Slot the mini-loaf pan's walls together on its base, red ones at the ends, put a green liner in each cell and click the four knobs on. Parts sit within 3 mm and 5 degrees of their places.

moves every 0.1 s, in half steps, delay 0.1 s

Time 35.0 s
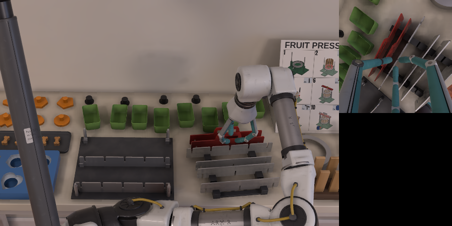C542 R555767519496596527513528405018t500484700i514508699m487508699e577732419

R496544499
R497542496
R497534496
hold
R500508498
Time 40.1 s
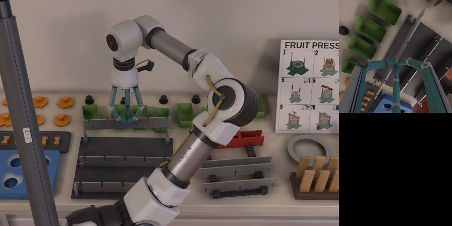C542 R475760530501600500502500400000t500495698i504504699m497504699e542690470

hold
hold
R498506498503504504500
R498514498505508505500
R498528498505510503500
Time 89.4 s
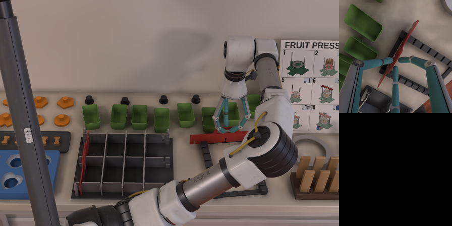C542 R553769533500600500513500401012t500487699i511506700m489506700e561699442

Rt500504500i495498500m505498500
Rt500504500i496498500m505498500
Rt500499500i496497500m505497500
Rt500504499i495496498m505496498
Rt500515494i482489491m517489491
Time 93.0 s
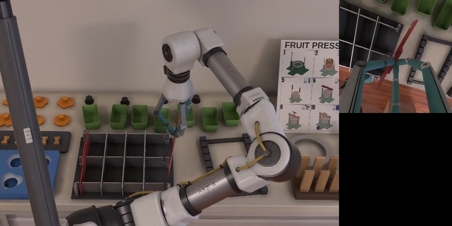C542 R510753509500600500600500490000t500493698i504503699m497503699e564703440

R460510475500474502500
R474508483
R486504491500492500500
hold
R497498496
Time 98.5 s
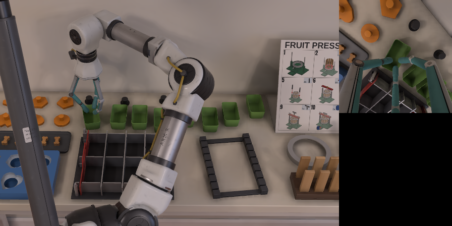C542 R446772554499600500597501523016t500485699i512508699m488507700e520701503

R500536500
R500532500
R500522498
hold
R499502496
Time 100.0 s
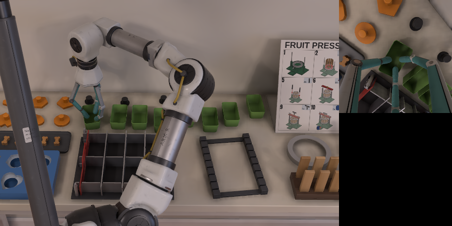C542 R446778554500600500597499523022t500482699i516508699m485508699e520702504

Ri502503500m499502499
Rt500496501i502504500m498503500
Rt500495501i502505501m497505501
Ri503505501
Ri503505501m497505501
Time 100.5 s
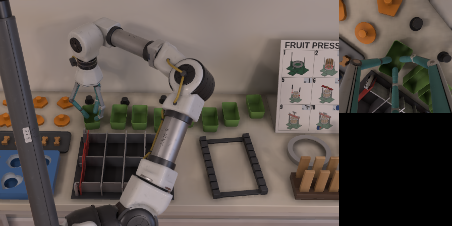C542 R446778554500600500597499523023t500482699i517509699m484508698e520702504

hold
hold
R499478496
R501454494
R501420484
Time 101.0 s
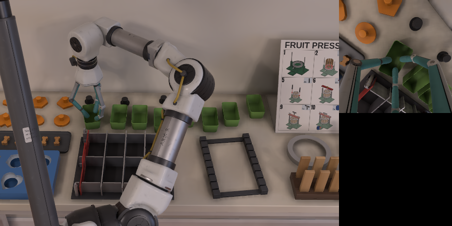C542 R446776554500600500597500523024t500483698i517509699m484509698e520701504

R502398471500502500500
R506388448500506500500
R510392427500510498500e516468460
R512408400500512498500e530472455
R515430383500512498500
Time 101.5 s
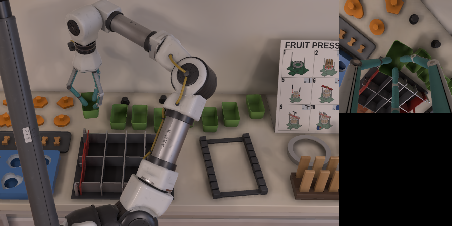C542 R448756544501600501598499519024t500483698i517509699m484509698e523694496

R518454370500512498500
R521474363500512498500
R521488361500514498500
R518498360500514500500
R518508360498514500500
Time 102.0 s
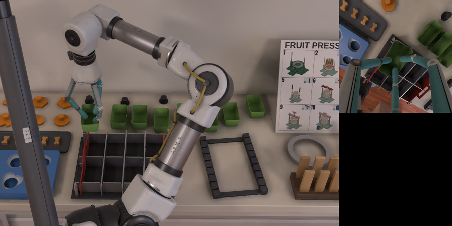C542 R452750517501600501599498510024t500483698i517509699m484509698e533691484

R519520361498512500500e551512461
R519540374498510498500e545518472
R516558390498510498500
R511564422
R506558452
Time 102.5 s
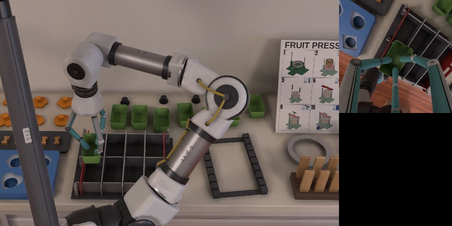C542 R455759494502600501600498503024t500483698i517509699m484509698e542693477

R501540477
hold
hold
R499500496
hold
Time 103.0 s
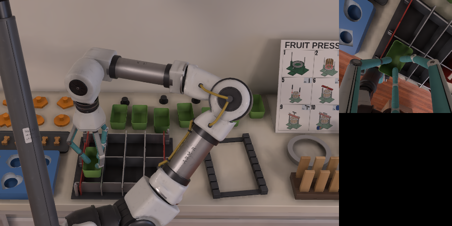C542 R456764491502600500600498502024t500483698i517509699m484509698e543694477

hold
R493506497
R491516496502498498500
R491530498
R493540497
R496546499
R497548496
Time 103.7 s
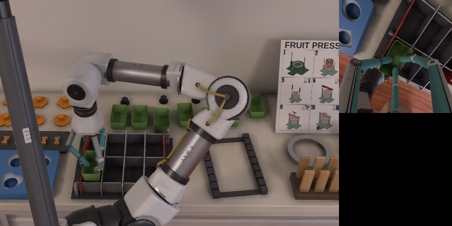C542 R455769491503600501600497503024t500483698i517509699m484509698e541694479

R497540496
R499532496
R500518498
hold
hold
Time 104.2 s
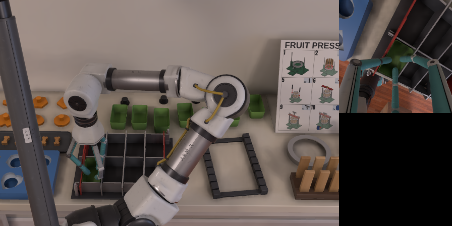C542 R455776491503600500600497503024t500483698i517509699m484509698e541695481

hold
Rt500500501i499500501m501500501
Rt500502501i497499501m502499501
R500496498t500503501m503499501
R499492496t500501500m502499500
R497476496t500506498i492496497m508496497
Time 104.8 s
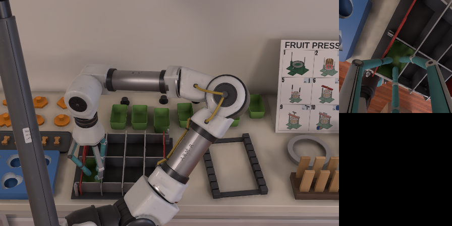C542 R455776491503600500600497503018t500485699i514508700m486508700e541695481

R498458498t500501500i498499500m501499500
R500444510t500503499i496498499m504498499
R505438525500502500500t500497501i503501501m497502501
R512452559t500498501m498501501
R518470588500502502500e511528524
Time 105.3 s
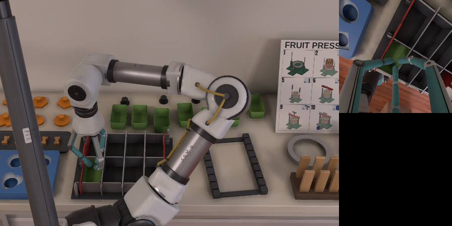C542 R455767495502600501600498502014t500486699i512506699m488507699e541694479

R523488614
R526496629500502502500
R528498635
R528498637502502500500
R528498637502504500500
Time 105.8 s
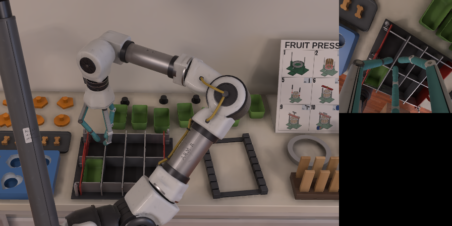C542 R460766520501600500600499501016t500485700i513507699m487507700e542699485

R530498637
R528498637502502502500
R528498635502502502500
R525504623
R523512603e472520542
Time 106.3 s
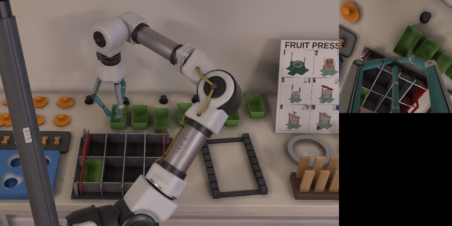C542 R466766548500600499600500499016t500485700i513507699m487507700e536701493

R514526571e483524536
R508534541
R504528518
hold
hold
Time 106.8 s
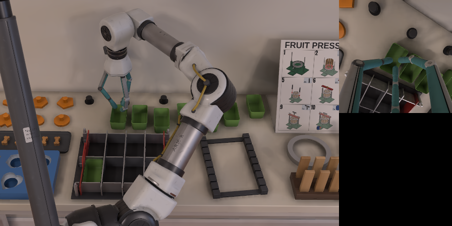C542 R468771558500600500600500499016t500485700i513507699m487507700e534704497

hold
R497498496
hold
R497506496500502500500
R499520496
R499532496
R499534496
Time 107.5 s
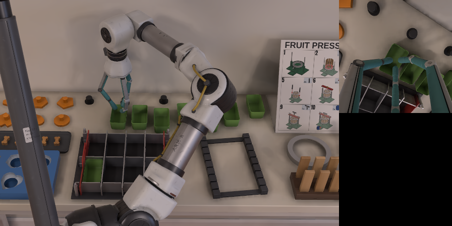C542 R468774558500600500600500498016t500485700i513507699m487507700e535705498

R499526496
hold
R500506498
hold
hold
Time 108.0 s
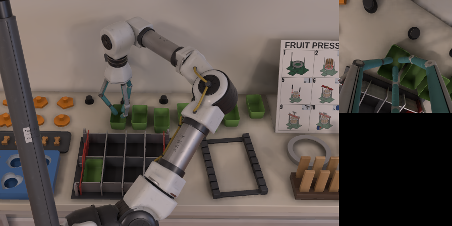C542 R468778558500600500600500498016t500485700i513507699m487507700e535706498

hold
Rt500498499i502502500m498501499
hold
Rt500498500i503502500m498502500
Rt500496500i503502500m497502500
Ri503502500m496502500
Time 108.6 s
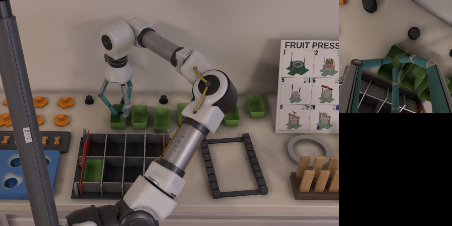C542 R468778558500600500600500498022t500483699i516509699m485509699e535706498

Rt500496501i503502501m496502501
Rt500495501i504503501m496504501
Ri504504501
Rt500495501i503505501m497506501
Ri503506501
hold
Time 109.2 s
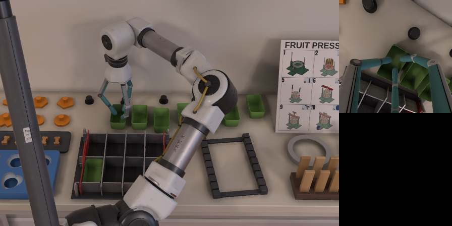C542 R468778558500600500600500498025t500483698i518509699m482509699e535706498

hold
R497478495
R496458491
R490432473
R484416452500498500500
R472422422
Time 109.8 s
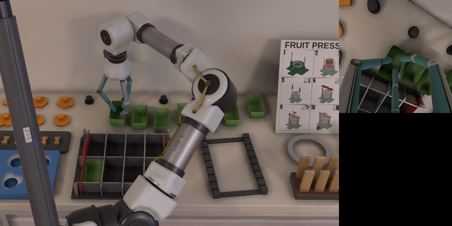C542 R467770555500600500600500498025t500483698i518510699m482510699e535703496

R465438399500496498500
R460462382
R458480374e513486475
R458492372498498498500
R459500380
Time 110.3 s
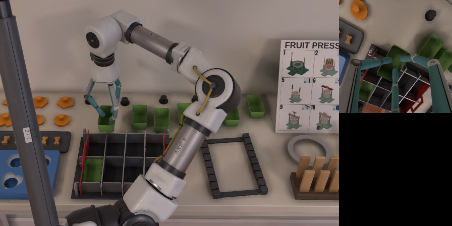C542 R460762533501600501600499500025t500483698i518510699m482510699e537698489

R465508401498498500500
R475510426498498500500
R486508454
R493504477
hold
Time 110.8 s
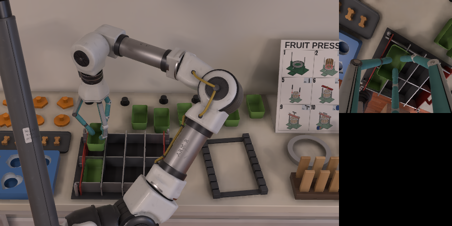C542 R455764519501600500600499501025t500483698i518510699m482510699e537696486

hold
hold
R495506497502498500500
R491514498
R491530498
R493540497502500498500
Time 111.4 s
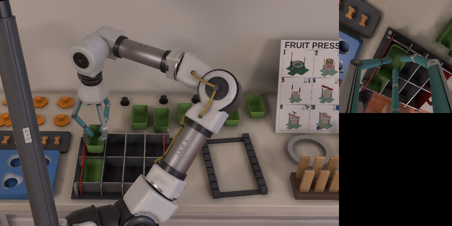C542 R454766519501600500600499502025t500483698i518510699m482510699e537696487

R497546496
R497546496
R500540498
R500530498
R500518498
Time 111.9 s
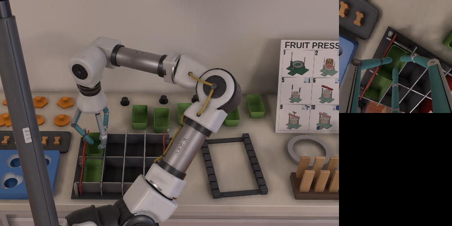C542 R454775519502600501600498502025t500483698i518510699m482510699e537697489

hold
hold
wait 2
Rt500502501i496499500m503499500
hold
R499496496i496498500m504498500
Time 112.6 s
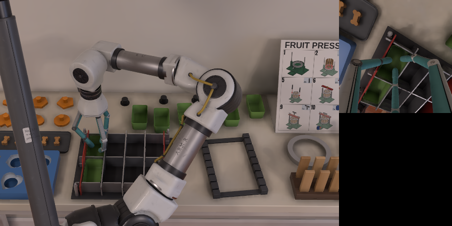C542 R454776519502600501600498502023t500484699i517510699m483510699e537698489

R499492496i497498500m503498500
R497474496t500503499i496498499m503498499
R500456500t500506498i493496498m506497498
R508440511t500501500i499500500m501500500
R521438524500500502500t500502499i496497499m504498499
